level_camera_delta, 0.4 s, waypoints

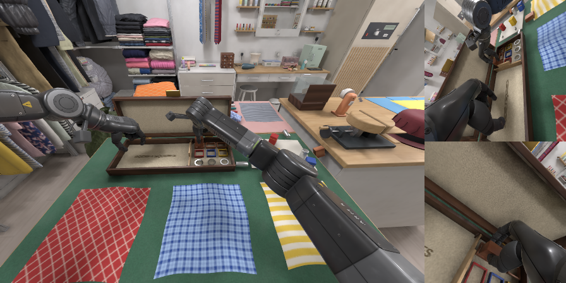R -57 411 512, 0 100 0, -4 0 100, 19, tips 15 29 124, 24 63 126, 7 63 125, -10 43 56, -22 41 51. L -282 343 385, -10 98 14, -79 1 -61, 26, tips 15 -19 124, 15 -75 125, 6 -43 74, -10 -40 66, -21 -39 59. Base. Head -3 30. Camera 1270, 1 64 77, 100 -1 0

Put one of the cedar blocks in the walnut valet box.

R500506500500499500485t501513496i499493498m499493498r500500500l501499501 L500500500500500500499t500500500i500500500m500500500r500499500l500500500 B500501500
